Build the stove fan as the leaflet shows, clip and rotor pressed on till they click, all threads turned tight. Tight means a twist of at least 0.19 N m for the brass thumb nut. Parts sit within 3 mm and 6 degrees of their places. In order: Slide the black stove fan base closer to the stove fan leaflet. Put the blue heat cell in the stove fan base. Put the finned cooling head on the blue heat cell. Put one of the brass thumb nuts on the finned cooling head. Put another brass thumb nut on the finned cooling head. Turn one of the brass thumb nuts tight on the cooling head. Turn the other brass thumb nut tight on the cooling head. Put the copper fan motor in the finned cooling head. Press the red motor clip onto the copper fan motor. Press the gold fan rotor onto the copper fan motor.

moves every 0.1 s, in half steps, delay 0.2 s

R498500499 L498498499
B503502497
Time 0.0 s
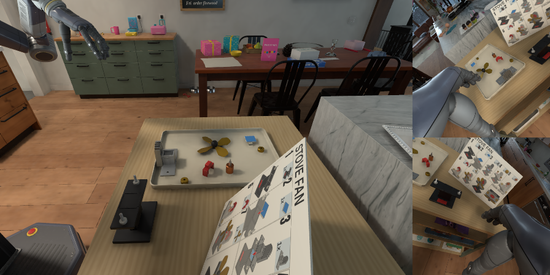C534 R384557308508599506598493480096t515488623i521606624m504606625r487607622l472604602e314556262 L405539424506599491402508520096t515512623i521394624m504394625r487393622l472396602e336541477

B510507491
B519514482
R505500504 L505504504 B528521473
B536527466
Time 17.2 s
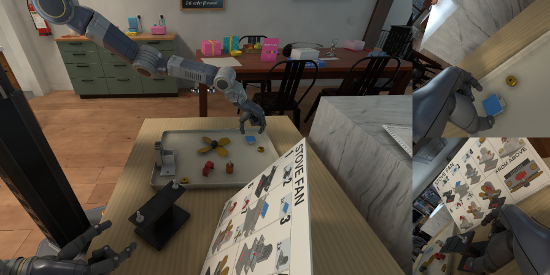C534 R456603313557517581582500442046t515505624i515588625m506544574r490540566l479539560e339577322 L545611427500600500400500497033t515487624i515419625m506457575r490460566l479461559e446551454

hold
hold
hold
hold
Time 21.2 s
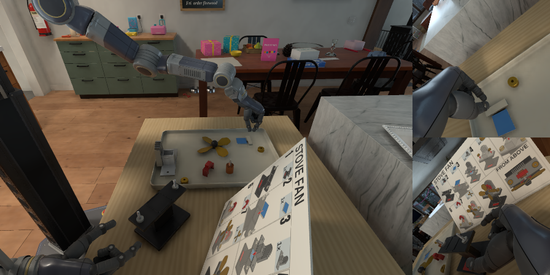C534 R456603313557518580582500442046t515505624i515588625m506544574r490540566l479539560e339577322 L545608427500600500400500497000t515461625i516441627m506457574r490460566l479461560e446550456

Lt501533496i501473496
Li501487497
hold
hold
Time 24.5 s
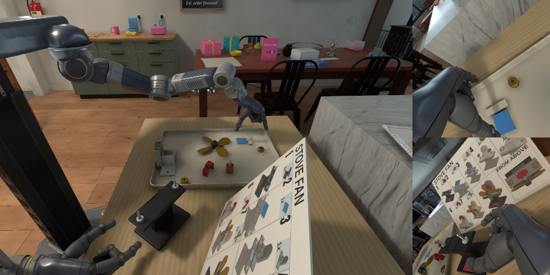C534 R456603313557518580582501442046t515505624i515588625m506544574r490540566l479539560e334618310 L545608427500600500400500497071t515512623i515395624m506457574r490460566l479461560e453581462

Re501514487 L498500499e505510498
Le504506500
hold
Re502506494 Le503504499
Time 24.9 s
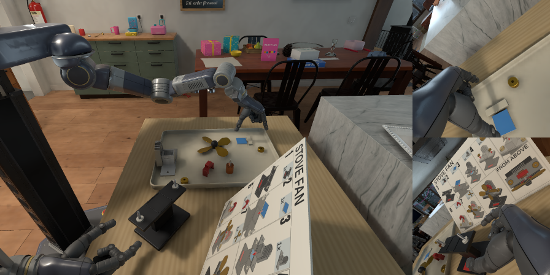C534 R456603313557518580582501442046t515505624i515588625m506544574r490540566l479539560e334621308 L545608427500600500400500497071t515512623i515395624m506457574r490460566l479461560e454583462

hold
hold
hold
hold
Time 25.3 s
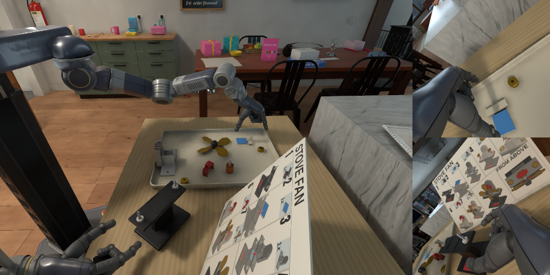C534 R456603313557518580582501442046t515505624i515588625m506544574r490540566l479539560e335622307 L545608427500600500400500497071t515512623i515395624m506457574r490460566l479461560e454584463

L496500500500492500500t500489501i500506501
L494500500500484500500t500484501i500511502
L492502499500478500500t500486498i500512501
L492502499500472500500t500489493i500513494
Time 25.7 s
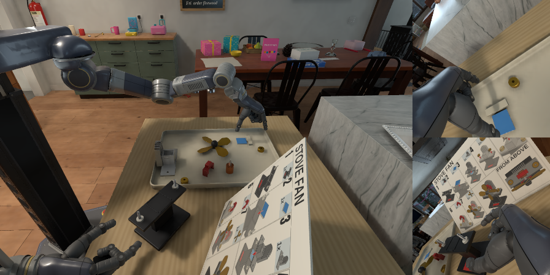C534 R456603313557518580582501442046t515505624i515588625m506544574r490540566l479539560e335622307 L545608427500600500400500492063t515506624i515399625m506457574r490460566l479461560e454584462

L491502501500468500500t501488485i500511490
L491502501500466500500t501490486i501511485
L492502499500466500500t500496499i500504498r500500499l500500499
L492502499500466500500t499501499i500504492l501500500
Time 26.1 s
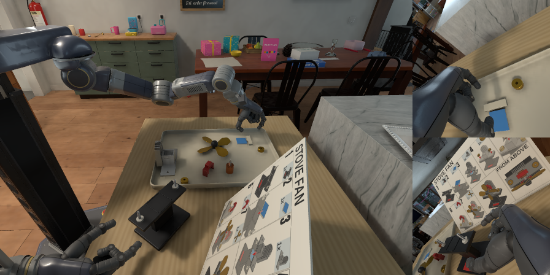C534 R456603313557518580582501442046t515505624i515588625m506544574r490540566l479539560e335622307 L544609427500600500404500471036t516487614i515416618m506457574r490460566l479461560e455584460

L491502501502466501500t498500497i500501495l501500500
L491502501502466501500t500499494i500501494
L490502498500466500500i500500498
L490502498500466500500
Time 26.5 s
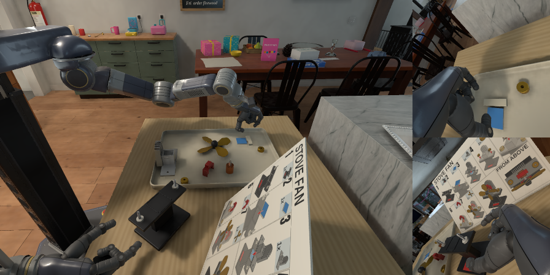C534 R456603313557518580582501442046t515505624i515588625m506544574r490540566l479539560e335622307 L542610427500600500416500446031t515485610i516422609m506457574r490460566l479461559e457584455

L491502501500466500500
L492502499500466500500e512482475
L492502499500466500500
L491502501500466500500
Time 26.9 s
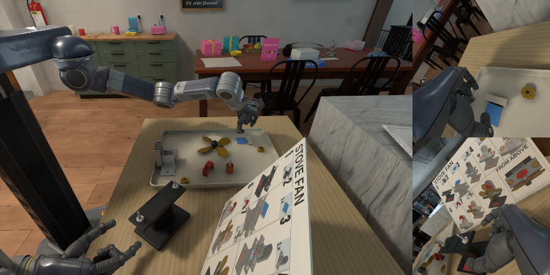C534 R456603313557518580582501442046t515505624i515588625m506544574r490540566l479539560e335622307 L540611427500600500433500426030t516484608i516422607m506457574r490460566l479461559e459583450

L489506500500466500500
L491506501500466500500
L491508501500466500500
L492510499502466501500
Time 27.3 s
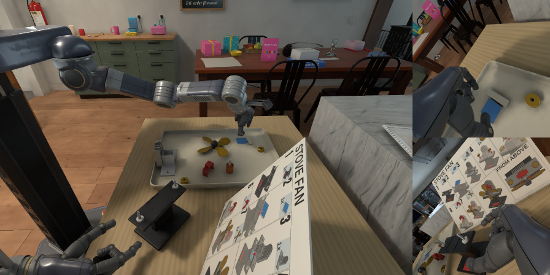C534 R456603313557518580582501442046t515505624i515588625m506544574r490540566l479539560e335622307 L539612426500600500455500411030t516484608i516422607m506457574r490460566l479461559e461580444

L490512498502466501500
L489512500500468500500
L491512501500470500500
L493510501500474500500
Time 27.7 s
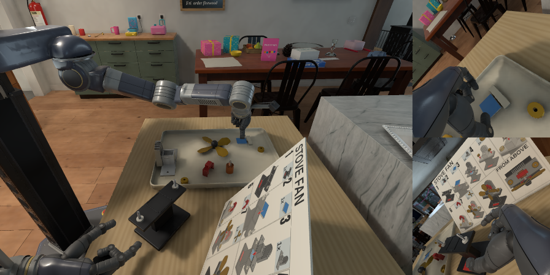C534 R456603313557518580582501442046t515505624i515588625m506544574r490540566l479539560e335622307 L537614426500600500480500402030t516484608i516422607m506457574r490460566l479461559e463577436

L494506500500480500500
L494504500500486500500
L496502500
L497500501500498500500
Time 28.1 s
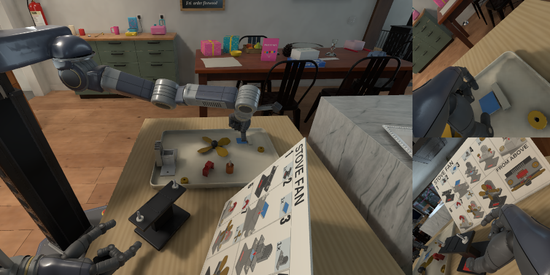C534 R456603313557518580582501442046t515505624i515588625m506544574r490540566l479539560e335622307 L536617426500600500498500400030t516484608i516422607m506457574r490460566l479461559e464573430

hold
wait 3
L497498503
hold
L497500503
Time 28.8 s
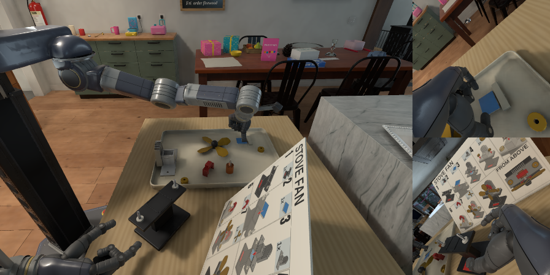C534 R456603313557518580582501442046t515505624i515588625m506544574r490540566l479539560e335622307 L536617426500600500500500400030t516484608i516422607m506457574r490460566l479461559e464572429

hold
hold
hold
L496508498499500497500
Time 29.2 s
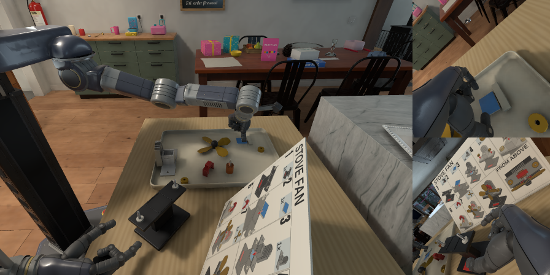C534 R456603313557518580582501442046t515505624i515588625m506544574r490540566l479539560e335622307 L536617427500600500500500400030t516484608i516422607m506457574r490460566l479461559e464573429

L496518498
L497524501
L497522501
L496518500
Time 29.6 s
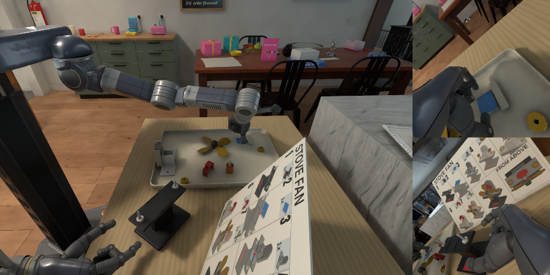C534 R456603313557518580582501442046t515505624i515588625m506544574r490540566l479539560e335622307 L536621426501600500500500400030t516484608i516422607m506457574r490460566l479461559e463575429

L496512500
hold
L498500499
hold
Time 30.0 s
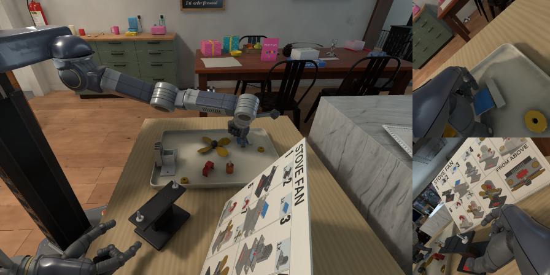C534 R456603313557518580582501442046t515505624i515588625m506544574r490540566l479539560e335622307 L536624426501600500500500400030t516484608i516422607m506457574r490460566l479461559e463576429

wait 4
L497500501
hold
hold
Lt500498499i500504500
Lt501496499i501505500
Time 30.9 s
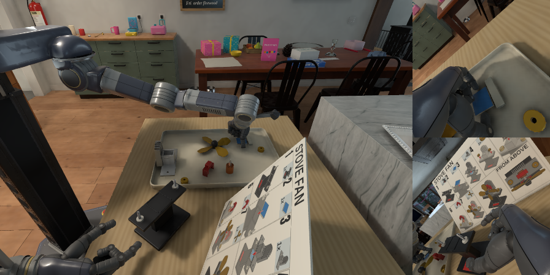C534 R456603313557518580582501442046t515505624i515588625m506544574r490540566l479539560e335622307 L536624426501600500500500400030t516484608i516422607m506457574r490460566l479461559e463576429

Li501505500
Lt501495499i501505500
Lt500496500i500505500
Lt500497500i500505500
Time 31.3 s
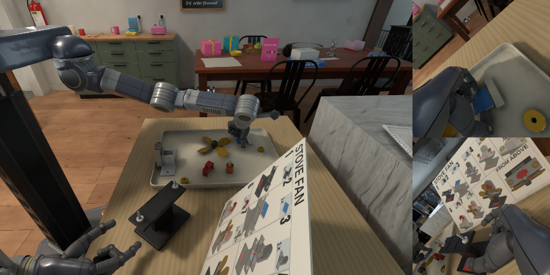C534 R456603313557518580582501442046t515505624i515588625m506544574r490540566l479539560e335622307 L536624426501600500500500400023t517480607i517428608m506457574r490460566l479461559e463576429

Lt500501500i500501500
Lt500498499i501503498m500500498r500500498l500500498
L497500501m500500497r500500497
Lt500495499i500505499m500500497l500500497
Li500506499m500500497r500500497
Lm500500497r500500497l500500498
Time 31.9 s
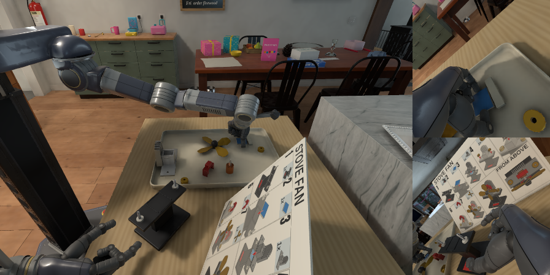C534 R456603313557518580582501442046t515505624i515588625m506544574r490540566l479539560e335622307 L536624426501600500500500400021t517479607i517429607m506457571r491460563l479461557e463576429

L497502501i501506498m500500497l500500498
Lm500500497r500500497l501499498
hold
Lm500500497r499499497l500499498
hold
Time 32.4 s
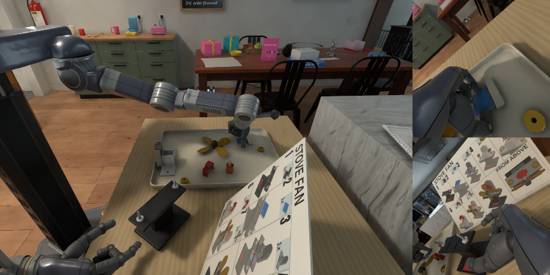C534 R456603313557518580582501442046t515505624i515588625m506544574r490540566l479539560e335622307 L536624426501600500500500400021t517479607i517429608m506456567r491460560l479460554e463576428

hold
L497496503m500499498r500499499l500499498
L497490503
L497484501
